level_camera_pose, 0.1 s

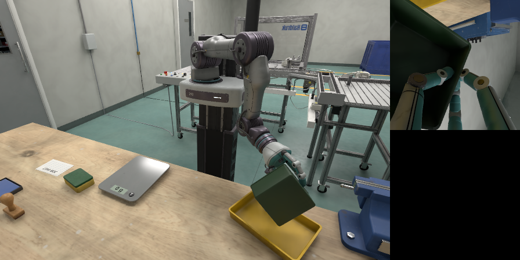R 257 352 407, 38 29 -88, 79 -60 15, 0, tips 0 -10 121, 1 0 120, -6 3 119. Camera 1382, -1 44 90, 100 2 0
R564588352538529412579440515000t500500500i500500500m500500500

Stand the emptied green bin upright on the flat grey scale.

R555584354532535412564423493026t500521485i475486472m523486477
